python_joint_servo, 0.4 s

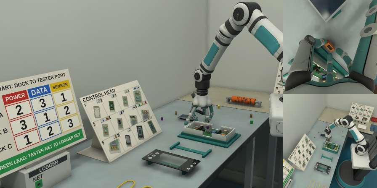R joints 37 44 101 0 35 159, 491 -325 30, 0 0 -100, -96 27 0, 40, tips 0 -28 147, 112 -37 129, 16 22 147, -17 23 147, -112 -36 130. Torso joints 700. Base. Camera 214 1349 616, 34 -91 -25, -94 -34 -3
arm.servo_j([0.646, 0.776, 1.757, -0.004, 0.608, 2.772])
arm.gripper.move(0.040)
arm.move_thumb(0.000, -0.028, 0.147)
arm.move_index(0.112, -0.037, 0.129)
arm.move_middle(0.016, 0.022, 0.147)
arm.move_ring(-0.017, 0.023, 0.147)
arm.move_little(-0.112, -0.036, 0.130)
torso.move(0.700)
base.move(0.000, 0.000, 0.000)

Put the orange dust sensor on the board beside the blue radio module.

arm.servo_j([0.645, 0.791, 1.754, -0.004, 0.594, 2.773])
arm.gripper.move(0.016)
arm.move_thumb(0.000, -0.023, 0.146)
arm.move_index(0.113, -0.037, 0.130)
arm.move_middle(0.011, 0.017, 0.146)
arm.move_ring(-0.014, 0.019, 0.146)
arm.move_little(-0.112, -0.037, 0.129)
